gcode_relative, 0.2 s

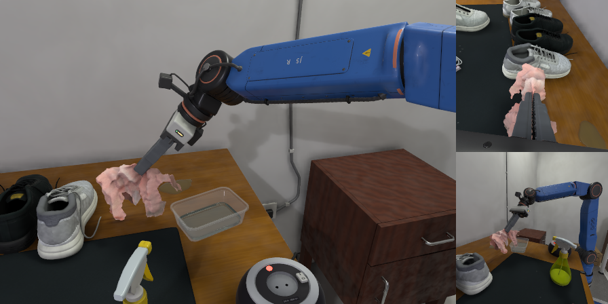R 770 -613 182, 63 -21 -75, -32 -95 -1, 3. Camera 772 84 562, -25 -86 -45, -96 27 1

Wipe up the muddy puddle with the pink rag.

G91 G1 X-5.4 Y-8.2 Z3.8 A0.2 B0.0 C-0.6 S4.9
